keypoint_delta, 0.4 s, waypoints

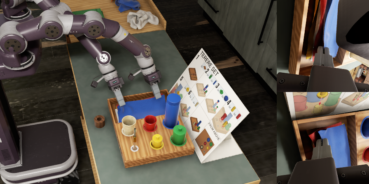R 115 1100 1150, 35 86 -37, 25 -47 -85, 2. L -53 1104 1100, 38 77 -52, 22 -62 -75, 2. Base. Camera 1158, 1 68 73, 100 -2 0

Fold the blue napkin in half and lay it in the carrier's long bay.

R499504505501498496498502504 L499504505499503505500497498 B500500500
